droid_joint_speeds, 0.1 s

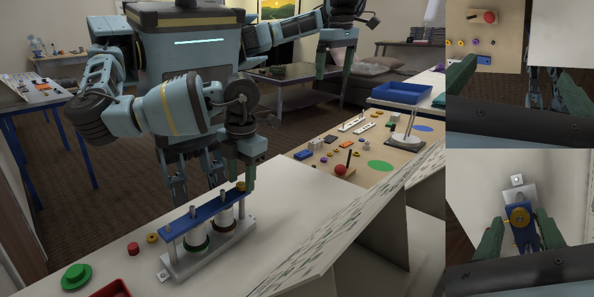R joints 81 23 -71 88 72 -100 141, 491 -103 129, 0 0 -100, 99 17 0, 45. L joints 125 60 -96 113 107 -99 54, 395 298 313, 0 0 -100, 0 -100 0, 110. Torso joints 505. Base. Camera 900 -379 462, -78 44 -45, 51 86 -4

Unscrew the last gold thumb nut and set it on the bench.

[-0.02, 0.00, -0.01, -0.04, -0.02, 0.03, -0.03, 0.59, 0.00, 0.00, 0.00, 0.00, 0.00, 0.00, 0.00, 0.00, 0.000, 0.000, 0.000, 0.00]
